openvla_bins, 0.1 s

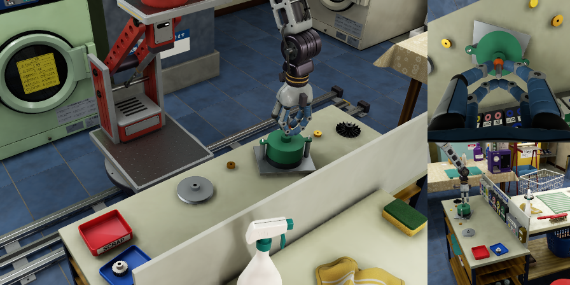R 218 -41 1320, 0 79 61, 94 -21 27, 14, tips 19 -15 146, 18 15 146, -18 5 143, -18 -6 143. Base. Camera 911, 0 -79 -61

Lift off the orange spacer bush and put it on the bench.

128 117 120 128 128 128 0 128 128 128 128 128 128 128 128 128 128 128 128 128 128 128
